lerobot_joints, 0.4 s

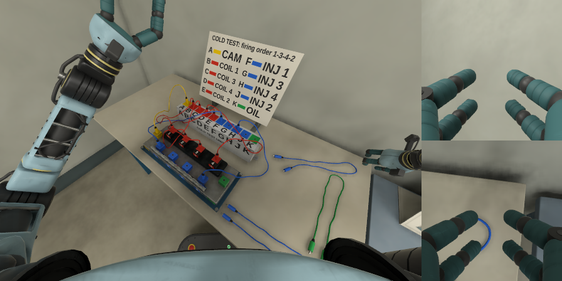R joints 83 108 -103 94 77 -41 116, 381 -665 904, 44 -28 -86, -53 -85 1, 25, tips 18 -21 131, 19 20 131, -19 20 131, -19 -20 131. L joints 41 46 -25 120 -5 7 92, 505 103 1362, 44 -67 60, 16 -60 -78, 30, tips 19 23 131, 19 -24 131, -19 -24 131, -19 23 131. Torso joints 706. Base. Head -2 52. Camera 127 -3 1399, 61 -2 -79, -4 -100 0
{"right_j1.pos": 83.1, "right_j2.pos": 107.6, "right_j3.pos": -103.0, "right_j4.pos": 93.7, "right_j5.pos": 76.7, "right_j6.pos": -41.3, "right_j7.pos": 115.8, "right_grip.pos": 22, "right_thumb_x.pos": 18.2, "right_thumb_y.pos": -21.3, "right_thumb_z.pos": 130.7, "right_index_x.pos": 18.6, "right_index_y.pos": 19.7, "right_index_z.pos": 130.7, "right_middle_x.pos": -18.6, "right_middle_y.pos": 19.6, "right_middle_z.pos": 130.7, "right_ring_x.pos": -18.6, "right_ring_y.pos": -19.7, "right_ring_z.pos": 130.6, "left_j1.pos": 41.2, "left_j2.pos": 45.7, "left_j3.pos": -25.0, "left_j4.pos": 119.9, "left_j5.pos": -5.4, "left_j6.pos": 6.5, "left_j7.pos": 92.0, "left_grip.pos": 27, "left_thumb_x.pos": 18.5, "left_thumb_y.pos": 22.7, "left_thumb_z.pos": 130.9, "left_index_x.pos": 18.6, "left_index_y.pos": -23.6, "left_index_z.pos": 131.3, "left_middle_x.pos": -18.6, "left_middle_y.pos": -23.5, "left_middle_z.pos": 131.5, "left_ring_x.pos": -18.6, "left_ring_y.pos": 23.0, "left_ring_z.pos": 131.1, "t1.pos": 706.2, "forward.pos": 0.0, "left.pos": 0.0, "turn_left.pos": 0.0, "pan.pos": -2.0, "tilt.pos": 52.1}

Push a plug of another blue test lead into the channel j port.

{"right_j1.pos": 83.2, "right_j2.pos": 107.6, "right_j3.pos": -102.5, "right_j4.pos": 93.7, "right_j5.pos": 77.0, "right_j6.pos": -42.0, "right_j7.pos": 115.4, "right_grip.pos": 27, "right_thumb_x.pos": 18.1, "right_thumb_y.pos": -23.2, "right_thumb_z.pos": 130.8, "right_index_x.pos": 18.6, "right_index_y.pos": 23.4, "right_index_z.pos": 130.8, "right_middle_x.pos": -18.6, "right_middle_y.pos": 23.4, "right_middle_z.pos": 131.0, "right_ring_x.pos": -18.6, "right_ring_y.pos": -23.4, "right_ring_z.pos": 131.0, "left_j1.pos": 41.3, "left_j2.pos": 45.7, "left_j3.pos": -25.0, "left_j4.pos": 119.9, "left_j5.pos": -5.4, "left_j6.pos": 6.5, "left_j7.pos": 92.1, "left_grip.pos": 27, "left_thumb_x.pos": 18.5, "left_thumb_y.pos": 23.2, "left_thumb_z.pos": 130.9, "left_index_x.pos": 18.6, "left_index_y.pos": -24.0, "left_index_z.pos": 131.2, "left_middle_x.pos": -18.6, "left_middle_y.pos": -23.1, "left_middle_z.pos": 131.0, "left_ring_x.pos": -18.6, "left_ring_y.pos": 23.1, "left_ring_z.pos": 131.4, "t1.pos": 706.2, "forward.pos": 0.0, "left.pos": 0.0, "turn_left.pos": 0.0, "pan.pos": -2.0, "tilt.pos": 52.1}
